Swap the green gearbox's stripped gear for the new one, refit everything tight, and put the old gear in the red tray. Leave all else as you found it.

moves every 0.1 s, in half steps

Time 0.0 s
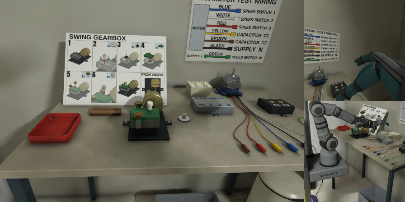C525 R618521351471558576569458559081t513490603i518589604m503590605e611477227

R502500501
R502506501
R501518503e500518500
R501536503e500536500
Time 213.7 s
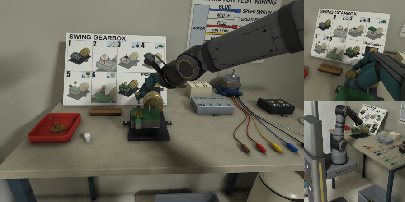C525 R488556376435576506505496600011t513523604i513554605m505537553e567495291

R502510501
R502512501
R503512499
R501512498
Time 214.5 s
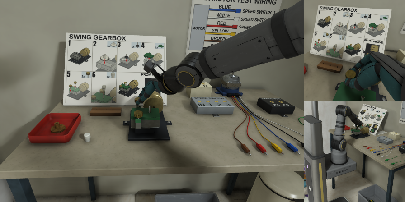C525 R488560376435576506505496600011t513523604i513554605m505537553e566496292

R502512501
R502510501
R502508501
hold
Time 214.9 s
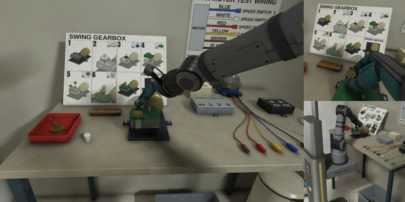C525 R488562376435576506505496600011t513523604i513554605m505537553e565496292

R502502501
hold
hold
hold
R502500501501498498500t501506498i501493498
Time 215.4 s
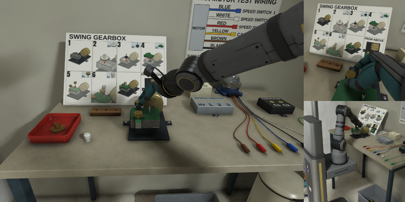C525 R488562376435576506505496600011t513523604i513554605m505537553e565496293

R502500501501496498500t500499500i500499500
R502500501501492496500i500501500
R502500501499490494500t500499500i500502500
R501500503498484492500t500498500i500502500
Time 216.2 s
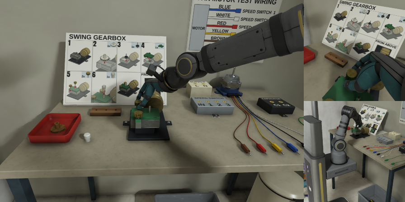C525 R487563376449585490475497597019t513517604i513562606m505536557e571498302

R495490507513420468500m500500505
R494490505517416468500m500500504
R495494504522414469500
R494496501525416471500
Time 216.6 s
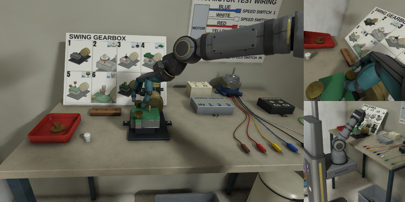C525 R487562376472594480435497576020t513517604i513562606m505536561e579506318

R496498499528416473500
R495498497533416477500
R498500496534416482500m500500501
R498498496530416489500
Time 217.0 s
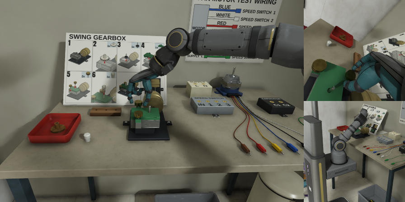C525 R487562376497600492404499527020t513516604i513562606m505536562e578515327

R499498497523416494500
R501498498516416499500
R501500498507416500500
R503500499503414499500
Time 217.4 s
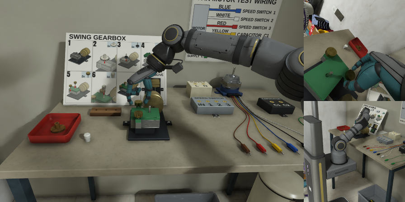C525 R487561376500600500403500476020t513516604i513562606m505536563e573524335

R500500500500420500500
R500500500500444500500
R501500498
hold
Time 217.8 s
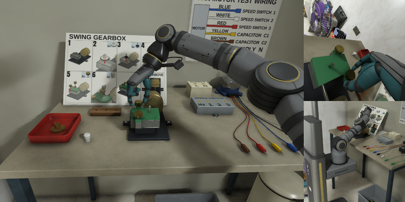C525 R487562376500600500415500447020t513516604i513562606m505536563e562532338

hold
hold
R500498500500500500500
hold
Rt500504501i500494500
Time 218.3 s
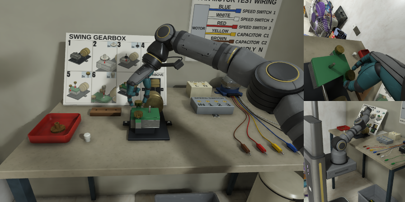C525 R487562376500600500415500447020t513517604i513562606m505536563e561532338

R503500499
Rt500504500i500494500
Rt500506500i500494500
Ri500494500
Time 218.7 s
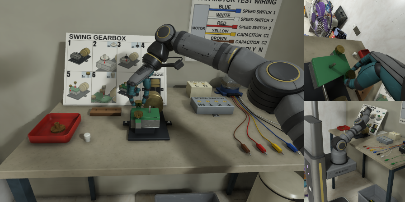C525 R487562376500600500415500447012t513522605i513556606m505536563e562532338

Rt500505500i500499500
Rt500505499i501493498m500500499
Rt501511497i502487496m500500498
Rt501516495i502482494m500500497
hold
R502498501500508500500t501517495i503482494m500500497
R502498501500522500500
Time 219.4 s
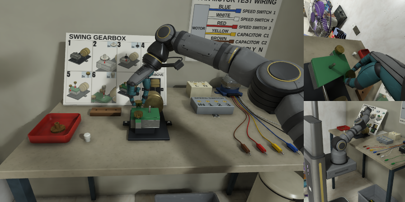C525 R487562376500600500414500449010t513523605i513554606m506536559e562531338

R502498501500540500500m500500497e551476497
R502500501500554500500
R502498501500564500500
R502498501500570500500m500500497
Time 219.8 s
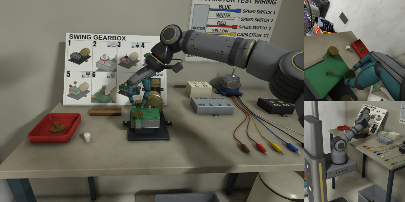C525 R487562376501600500402501480010t512523605i514554606m506536557e571526336

R503498499499572502500
R503500499501574503500
R502500501502576501500t503518494m500501498
R502500501500582500500
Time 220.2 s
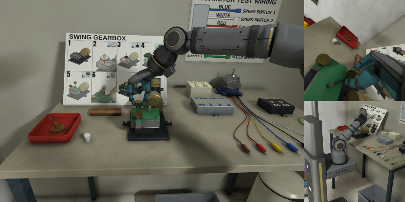C525 R487562376500600500403500526010t512523605i514554606m506537553e577514328

R502500501498594499500
R501502498498610499500e444432405
R503502499500622500500
R503500499502628501500
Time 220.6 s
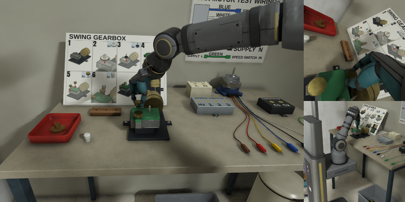C525 R487562376501600499441501581010t511524604i514554606m506537553e568503312

R502498501502630501500
R502498501503630499500t505517495
R502500501503630499500
R502500501501630498500
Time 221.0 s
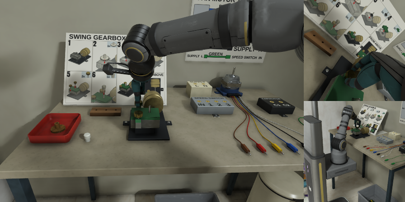C525 R487562376499600499516501599010t513523605i514554606m506537553e555504309

R500500500501630498500e399578544
R500500500499628497500
R501500498499608497500
R501502498499566497500
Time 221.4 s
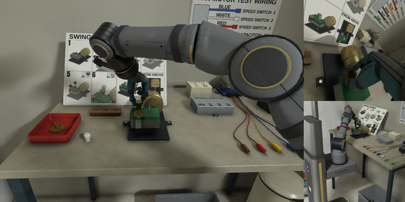C525 R487562376499600500577501563010t512523605i513553606m506537553e538518316

hold
R501500498
hold
hold
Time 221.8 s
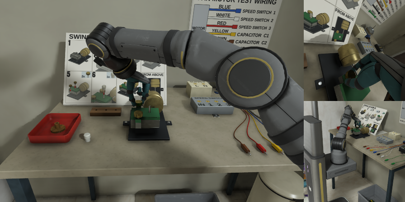C525 R487562376499600501581500558010t512523605i513553606m506537553e534522317

R500500500498484499500t503510497i501491497
R500500500498462499500t500501500i500499500
R500500500498424499500t500499500i500501500
R500500500500392500500t500498500i501501500
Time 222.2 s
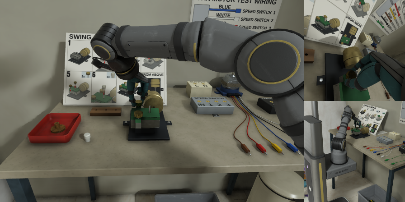C525 R487562376500600500567500574012t512521605i513555606m506537553e540516315

R501500498500372500500t500498500i501501500
R502500497500366500500t499498500i500502500e603430464
R502500497500364500500t500496500i500505500m500499503
R501500498500364500500t500498500i499504500m500499506
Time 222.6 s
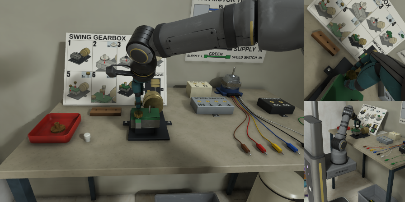C525 R487562376500600500494500600016t512519605i514557606m506537553e557503309

R501500498500362500500t501500500m500499506
R502498501500364500500m500500505e581518552
R501496503499364502500m500500504
R502492504499364504500
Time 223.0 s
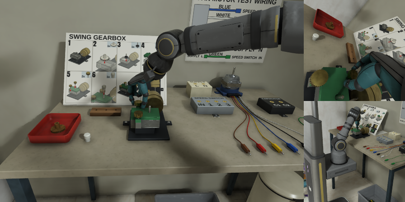C525 R487563375502600500416502555017t513518605i513560606m506536561e571504315

R502490504498362506500
R502492504499362504500
R502496504498364503500
R503500502497370500500
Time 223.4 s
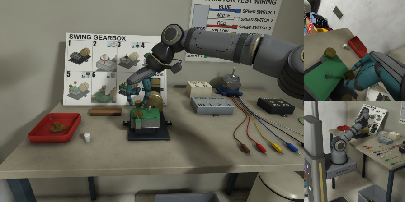C525 R487561376500600502403501475017t513519605i513560606m506536562e573522334

R503504499497408501500
R504506498497450501500m500500501
hold
hold
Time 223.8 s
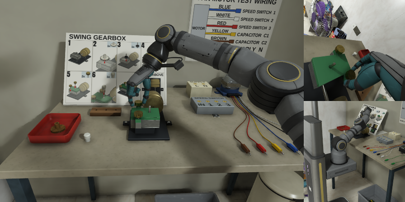C525 R487562376500600501415500447017t513519605i513560606m506536562e562532338

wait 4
R501498498
hold
hold
hold
Rt500503500i500496500
Rt500506500i500493500
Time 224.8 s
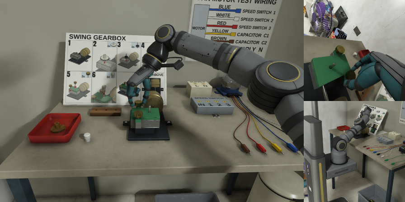C525 R487562376500600500416500446016t513519605i513560606m506536562e562532338

Ri500492500
Rt500501499i500492499
Rt500504499i500495499
Rt501511497i502489496m500500498
Rt502518495i503485494m500500497
Rt502519495i503483494
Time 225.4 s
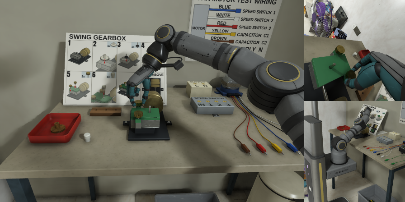C525 R487562376500600500416500446011t513522605i513553605m506536561e562532338

R502498501500506500500m500500497
R502498501500540500500m500500497
R502498501500584500500
R503498499500618500500m500500497e597412451
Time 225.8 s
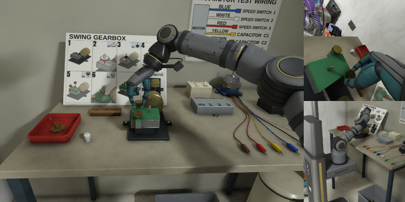C525 R487562376501600501406501466010t513522605i513553606m506536558e568527337

R503498499499634502500
R501500498499640502500
R501502498500642500500m500500498
R503502500500644500500
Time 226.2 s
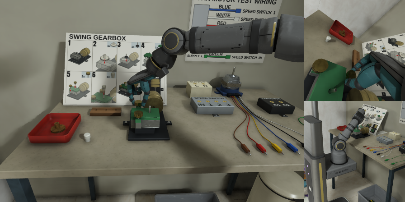C525 R487562376501600500407501537010t512522605i513554606m506536556e574508320

R503500500502644501500
R504498501503644502500m500501499
R504498501504644501500
R503498499503646499500e415534517
